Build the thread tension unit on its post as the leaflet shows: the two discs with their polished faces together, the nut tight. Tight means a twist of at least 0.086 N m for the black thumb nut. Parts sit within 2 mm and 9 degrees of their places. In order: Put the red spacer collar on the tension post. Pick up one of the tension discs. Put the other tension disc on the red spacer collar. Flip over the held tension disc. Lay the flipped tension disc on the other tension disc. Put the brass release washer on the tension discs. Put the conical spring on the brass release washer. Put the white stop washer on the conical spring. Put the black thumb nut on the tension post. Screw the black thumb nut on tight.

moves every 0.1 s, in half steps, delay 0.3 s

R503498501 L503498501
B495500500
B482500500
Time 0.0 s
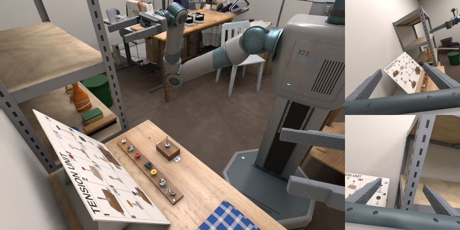C540 R449559435420507440440497580128e500635500 L545572307406507534535522591128e652635308

R506496504 B467500500
B458500500
B461500500
B475500500
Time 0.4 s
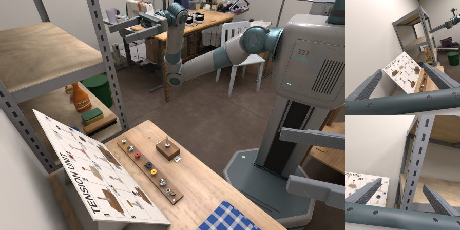C540 R450560437420508440440497580128e501635502 L547573309406507535535521591128e654635310

hold
hold
hold
hold
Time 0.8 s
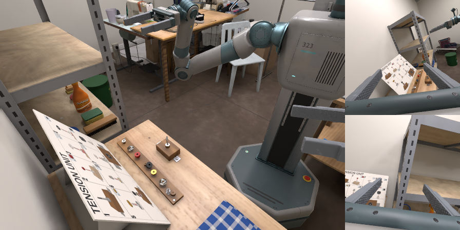C540 R460558450420507440440497580128e510635514 L557571322406507534535522591128e663635322

hold
hold
hold
hold
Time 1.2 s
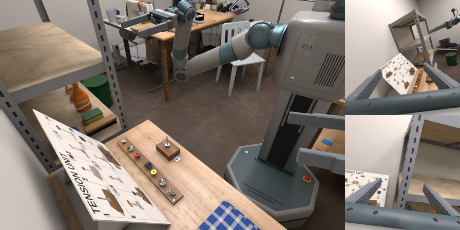C540 R459559448420507440440497580128e510635513 L555571320406507534535522591128e662635321

hold
hold
hold
R505508488504498498460 L489512501502494495460
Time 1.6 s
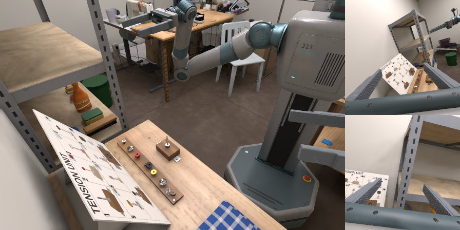C540 R459559448420507440440497580128e510635514 L555572320406507534535522591128e662635322

R508522471506496495460 L470530502504486487460
R511546443510494488460 L438560502507474474460
R516566416514492484460 L412584504511462463460
R523584394517490480460 L393604505512452453460e438492520
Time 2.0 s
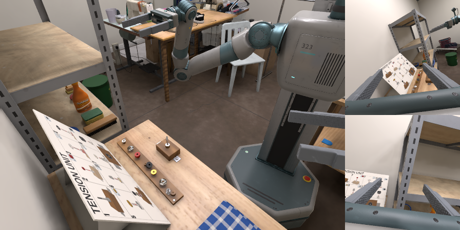C540 R459560447421509440439497579098e510634514 L554573320406509532534520592092e662635322

R531596379521488478460 L382618506514446448483
R539604373521486476500 L379622505515444445500
R549608370523486475500 L380624507515444445500
R561612371523486475500 L391620506514444448500
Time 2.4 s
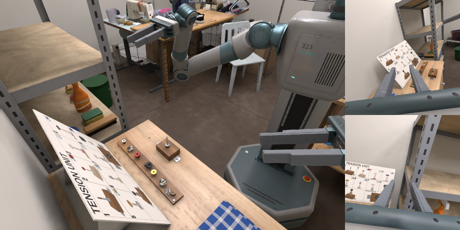C540 R461572433425521438436496577033e509633512 L539588321405529513517509598036e655634324

R571614375523484475500e482502428 L404612506512448452500
R580616379521484476500e488514419 L433596505509462464500
R588614382521484476500e486502428 L460576505
R587612384521484476500e487500426 L483552502
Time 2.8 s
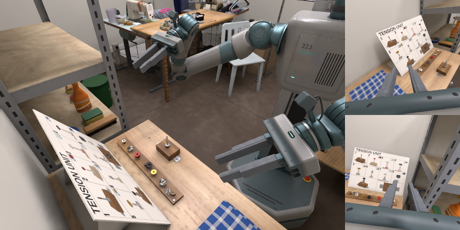C540 R468589413433538436430496572033e505631505 L521607322416554491490500599036e638629330

R584610386524486477500e482486433
R571610392521486476500e492498426
R558604401521486478500e499510427
R542590427514490484500e510524448
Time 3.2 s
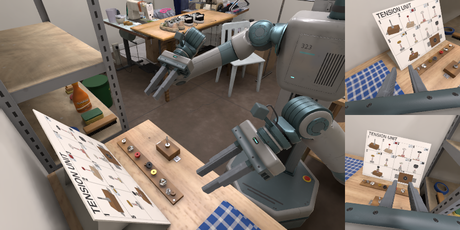C540 R479604397442551436425498566033e504632496 L515616322423561484480500598036e633629334

R528572453e515530472
R516546478
hold
R504508498
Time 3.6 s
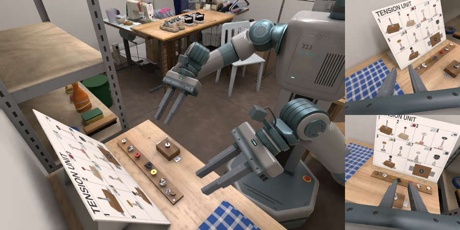C540 R488622382452563439421499561033e503634485 L515617322423562484480500598036e633629334

hold
hold
R503498501
hold
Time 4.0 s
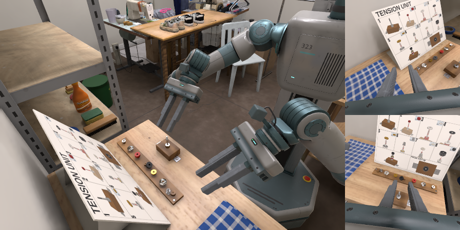C540 R488625381453564439421500561033e504635485 L515617323423562484480500598036e633629334

hold
R504496503 L505496502
R505494502
hold
L505496502
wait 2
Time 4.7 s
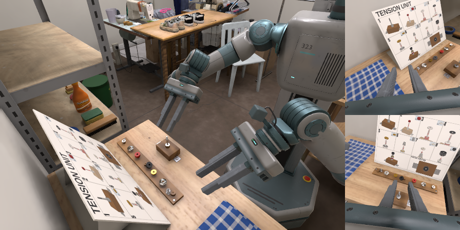C540 R488625381453564439421500561033e504635485 L515617323423562484480500598036e633629334

hold
R487500496
R468502489502502499500
R436506479502506499500
R409512470502508499500
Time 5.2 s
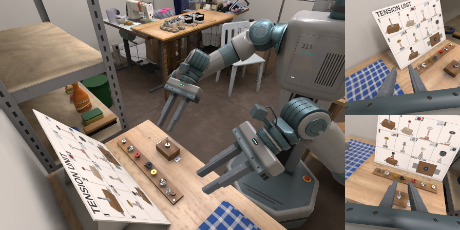C540 R489625381453564439421500561033e504635485 L515617323423562484480500598036e633629334

R385522462502510499500
R376536459502512499500
R396566467
R430592477500506500500
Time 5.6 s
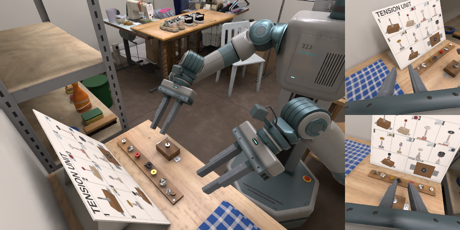C540 R479626378452565441422500563033e503634483 L515617323423562484480500598036e633629334

R462600488
R485590496
R496570500
R503552501
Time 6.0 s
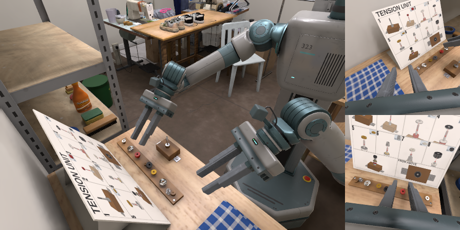C540 R463636372450566444425500566033e505637482 L515617323423562484480500598036e633629334

R503532501
hold
hold
R503500501
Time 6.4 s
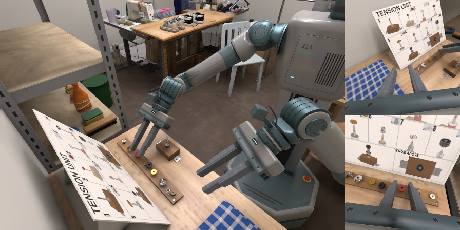C540 R462647372450566444425500567033e508641485 L515617323423562484480500598036e633629334

hold
hold
R502498499
hold
hold
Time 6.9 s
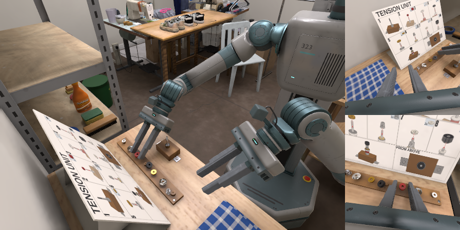C540 R462649372450566444425500567033e508642486 L515617323423562484480500598036e633629334

hold
R502496499500500500480
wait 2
R503498501
hold
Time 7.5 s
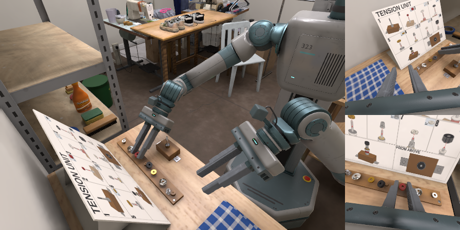C540 R462649372450566444426500567020e508642485 L515617323423562484480500598036e633629334

hold
R503496501500500500490
R503488501
R504476503
R508460503
R515442504
R526418507
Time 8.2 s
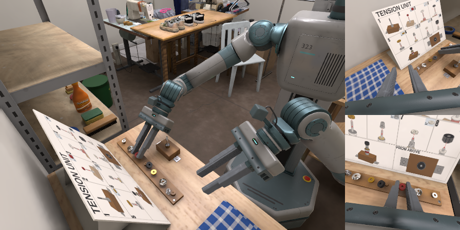C540 R462649372450566444426500567020e508642485 L515617323423562484480500598036e633629334

R539396512
R568396520497496499500
R597408527496492496500
R617440533495490494500
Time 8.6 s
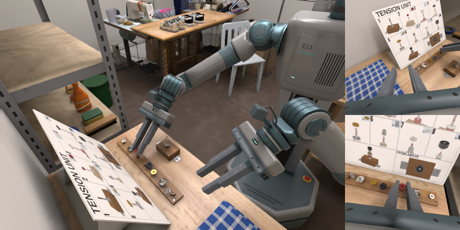C540 R463642372450566444425500567020e507639484 L515617323423562484480500598036e633629334

R622468533494488492500
R603496527496490493500
R574510519497492495500
R544512512
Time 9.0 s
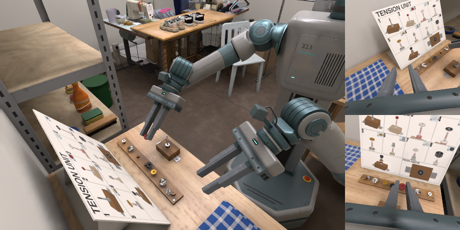C540 R475628376452565441424502565020e504635483 L515617323423562484480500598036e633629334

hold
hold
R505500502
hold
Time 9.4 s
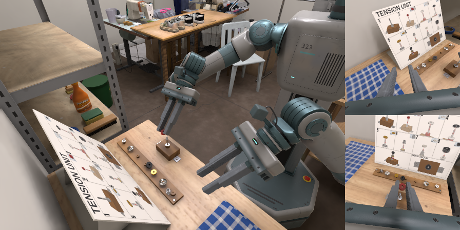C540 R488628379457565438421506561020e505637486 L515617323423562484480500598036e633629334

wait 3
R503500501
R505504502e505510497
R506508504
R506510504
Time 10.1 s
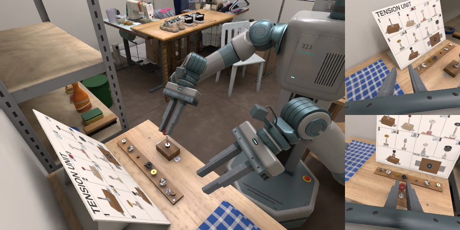C540 R489629379457565438421506561020e505637486 L515617323423562484480500598036e633629334

R506510504
R506510504
R506510504
R504512504
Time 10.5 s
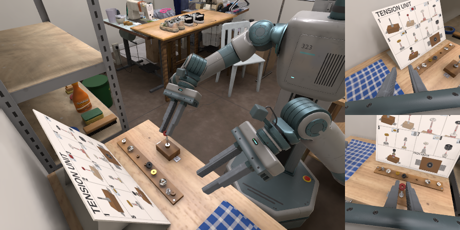C540 R489630380457565438421506561020e506639487 L515617323423562484480500598036e633629334

R504510503
R503510501
R503510501
R503512501
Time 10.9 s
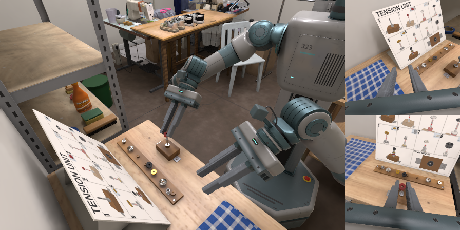C540 R489632380457565438421506561020e507640488 L515617323423562484480500598036e633629334

R503512501
R501512502
R501512502
R501512502
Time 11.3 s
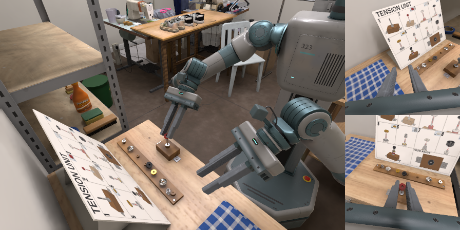C540 R489634380457565438421506561020e508641489 L515617323423562484480500598036e633629334

R501512502
R501512502
R503514501
R503514501501500502500
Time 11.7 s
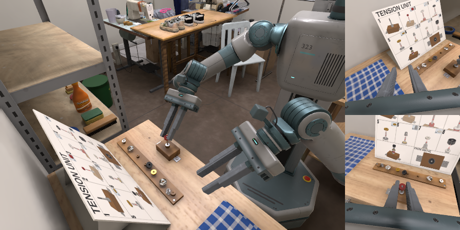C540 R489636380457565438421506561020e509642490 L516617323423561484480500598036e633629334

R503514501502500504500
R503512501
R503512501504500503500
R503512501504500503500
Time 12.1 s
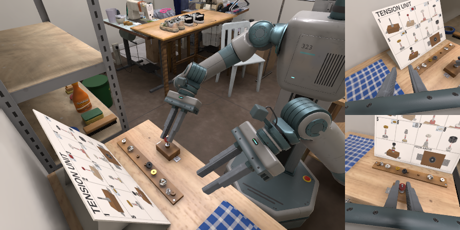C540 R489639380457565438421506561020e510643491 L515617323423562484480500598036e633629334

R503514501504500504500
R503512501
R503514501503500505500
R504512500
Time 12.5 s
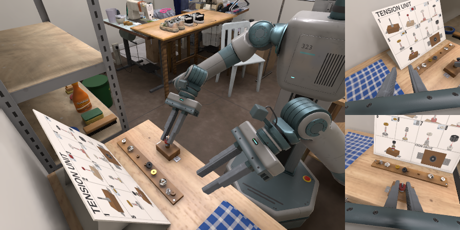C540 R489641380456566439421504561020e510643492 L515617323423562484480500598036e633629334

R504510500502500504500
hold
R503500501501500502500
hold
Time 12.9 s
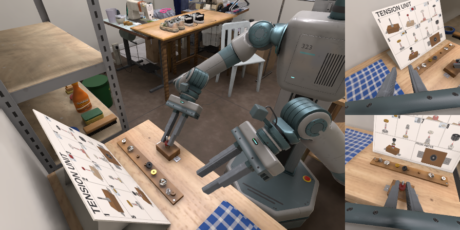C540 R490643380455565440421501561020e511644492 L515617323423562484480500598036e633629334

R503498501
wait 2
R503498501500500500517 L489502510500508500500
L475510522500518500500
L447520542500536500500e477492516
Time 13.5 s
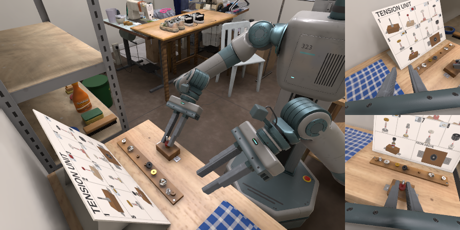C540 R490644380454565440421500561020e511645492 L515617323423562484480500598036e633629334

R502494499 L424532563501552502500
R502478499 L404540580499566503500
R500458500 L395546589500574504500
R491430500500502500500 L400548586500574504500
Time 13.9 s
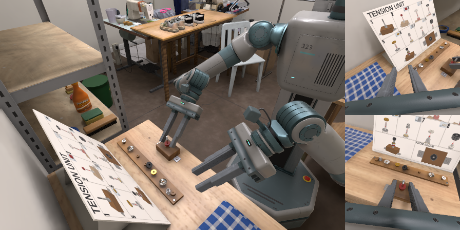C540 R490644380454565440421500561037e511645492 L511619326422562493491500600036e632629335

R480410501 L410550579500570504500
R449412501500506500500 L429562563500556504500
R405436503500512500500 L451586545499536503500
R363466504500518500500 L471598528501518502500e466506544
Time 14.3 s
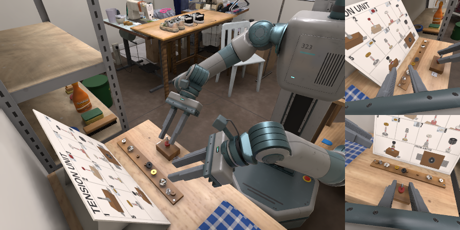C540 R489638380454565440421500561037e509643490 L495626339424561522528500596036e623623339

R339488505500520500500 L488594515
R343516505501520502500 L496578506
R370558505499516503500 L502560504
R411590505 L503540501
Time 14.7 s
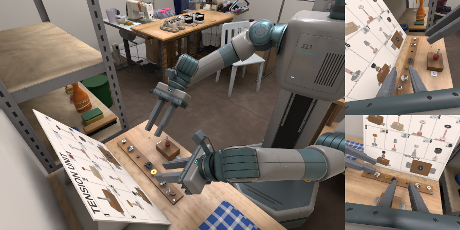C540 R474629380451566443425500566037e505636486 L487639346429560537547500588036e614617346

R451602505499506503500 L504522503
R479592504
R496574502
R503552501 L504498500
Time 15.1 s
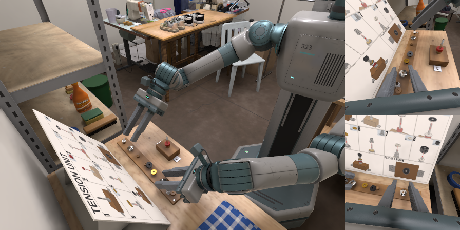C540 R455637381446566447430500571037e504635488 L486649346429560538547500588036e614621349

hold
R503512501
hold
hold
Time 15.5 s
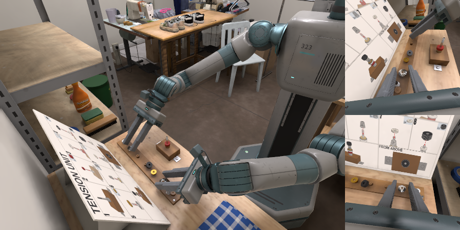C540 R453649381445565448431500572037e508641492 L486650347429560538547500588036e614622349

hold
hold
R503496501500500500480 L503496501500500500480
hold
hold
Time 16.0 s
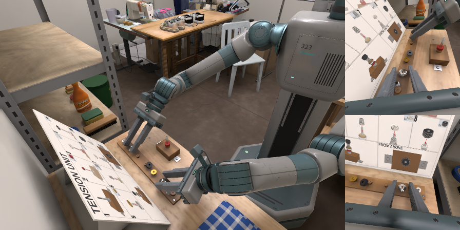C540 R453650381445565448431500572037e508641492 L486650347429560537547500588036e614622349

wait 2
L505498502500500500492
R503492501500500500490 L505492502
R504482500 L504482500
R509464500 L504462500
R515444499 L503440501
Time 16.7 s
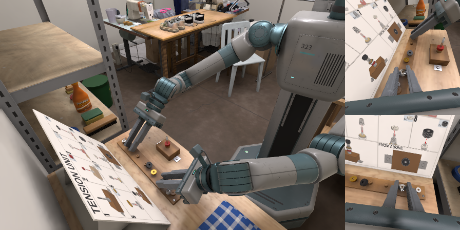C540 R453650382445566448431500572024e508641492 L486650347430560538547500588022e614622349

R529416499 L504414504502500499500
R547390499 L508388512506498499500
R577384497499496498500 L513388516524492490500
R612402495495488494500 L514410520550484479500
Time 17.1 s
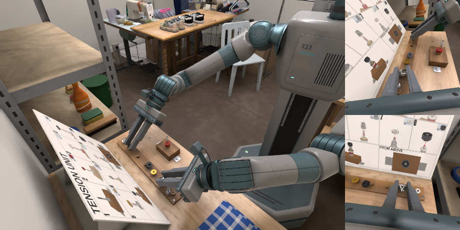C540 R454646381446566448431500572024e507640491 L486646346430560537547500588022e614620348

R640432493492482488500 L514436520571478469500e469444513
R654462490489478488500 L512454523587472463500
R641488492491478487500e517528489 L511462526592470460500
R611506493493482490500 L512462523594470460500
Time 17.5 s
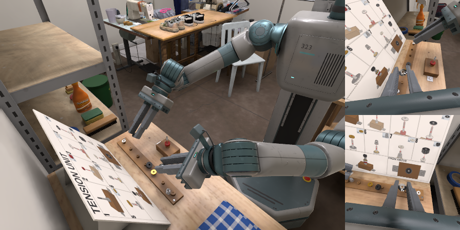C540 R466629381448565445429502570024e504634486 L487629348431559543542484589022e611611346

R574512496 L512462523594470460500
R541510497497494495500 L513462522593470458500
L512462523595470457500
L512460523596470459500
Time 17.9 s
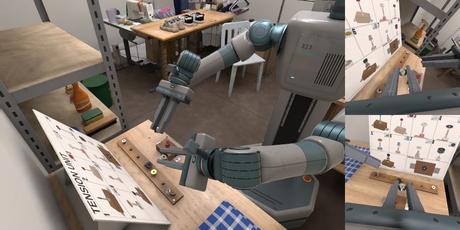C540 R484626379457565438423509563024e505637485 L488624351435550557524442578022e609608348

L512460523596470459500
L513458521594468460500
L511458517596468459500
L510458515596468459500e530586519
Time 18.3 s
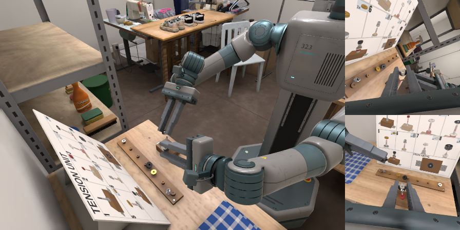C540 R489628379460566436421511561024e507639485 L490619355434534567496409542022e609609349

L512460514597470460500e538586512
R503498501 L512462514596470459500
L511462512595470461500
L509464513593472462500
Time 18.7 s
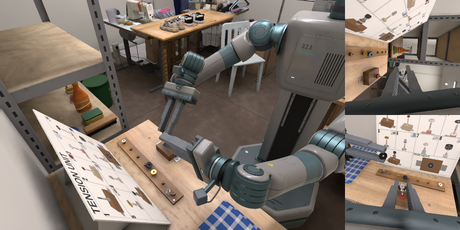C540 R489628379460566436421512561024e507639485 L490613357428516568472404492022e612622351

L507468510581474466500e534562519
L506474508565480474500e530544507
L507482505545486482500
hold
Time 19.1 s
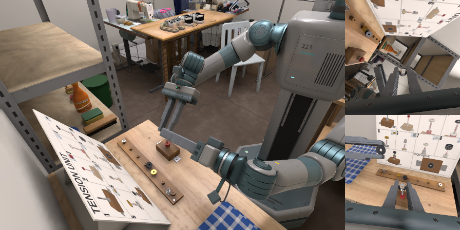C540 R489628379460566436421512561024e507639485 L491607359419501559458428444022e619635354

hold
hold
hold
hold
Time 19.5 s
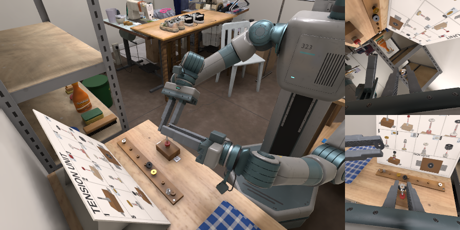C540 R489628379460566436421511561024e507639485 L492605360414495550457454422022e623642355

hold
R505502502
R504506504
R504510504
R504510504 L503496501502500499500
R504512504
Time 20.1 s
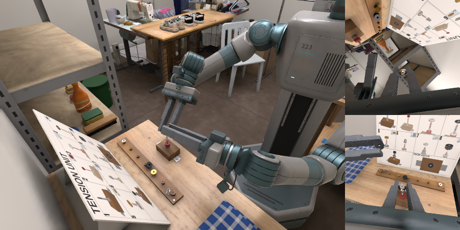C540 R489628379460566436421512561024e507639485 L492604360414495550457455422022e623642355

R507512505
R505512506
R504510504
R504510503
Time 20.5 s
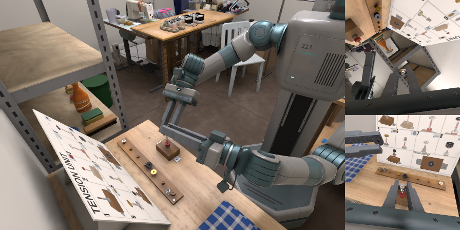C540 R489630380460566436421512561024e507640487 L492604360414495550457456421022e623642355

R504512503
R503512501
R503512501
R503510501499500503500
